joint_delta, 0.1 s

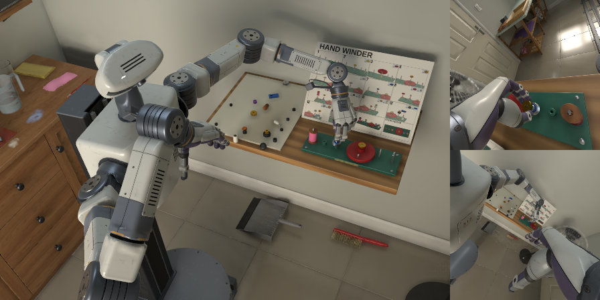R joints -67 130 126 118 -49 89 -172, 299 -118 458, -1 0 -100, 18 98 0, 96, tips 15 -12 123, 21 106 124, 4 106 125, -13 107 122, -28 104 102. L joints 85 73 -99 74 128 -62 -74, 537 462 76, 0 0 -100, -48 88 0, 18, tips 14 -30 124, 24 -63 126, 6 -63 125, -10 -41 57, -22 -41 52. Torso joints 695. Base. Camera 681 -744 1186, -32 64 -70, 93 36 -9

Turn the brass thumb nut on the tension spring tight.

R500500500500501500501500 L479396533338517272217486t501491498i499508498m500505498r500499499l500499499 B500500500
